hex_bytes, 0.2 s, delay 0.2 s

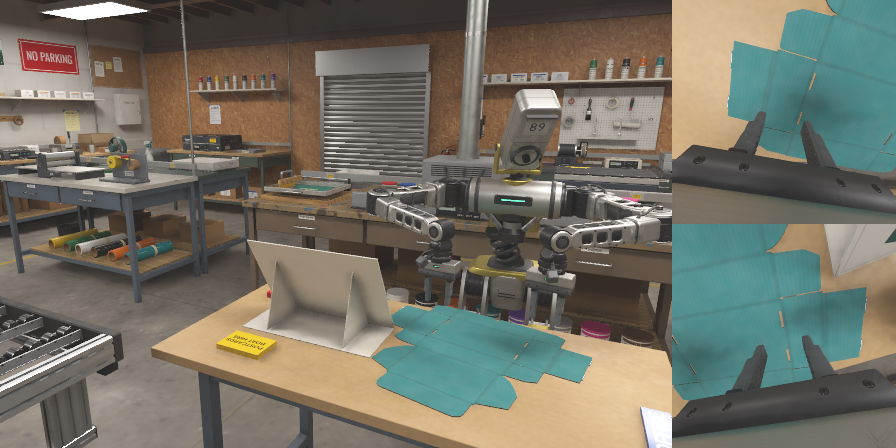R 300 537 1297, 0 100 0, -82 0 58, 50. L 553 523 1149, -3 100 -2, -80 -1 60, 50. Base. Camera 638, 0 23 97, 100 0 0

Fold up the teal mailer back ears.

80188D96380D8048308BA89181F99C80E7D78258BD800800800
